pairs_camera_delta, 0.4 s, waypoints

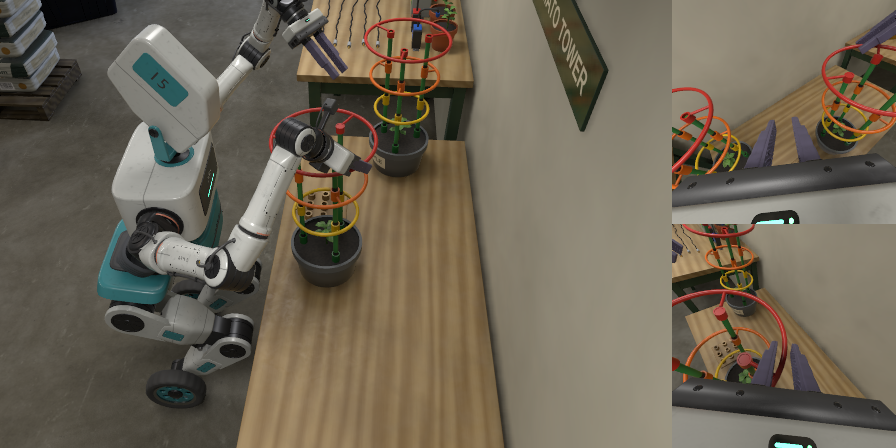R 57 -138 1284, 52 11 85, 69 53 -49, 25. L 6 -419 1518, 63 76 16, -58 60 -56, 30. Base. Camera 1333, -1 -68 -73

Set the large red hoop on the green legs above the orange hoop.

R: position x=-12 y=-7 z=-52 rotation rx=+0.0 ry=+1.4 rz=+1.0 | L: position x=+0 y=+0 z=+0 | base forward=+0 left=+0 turn_left=+0.0
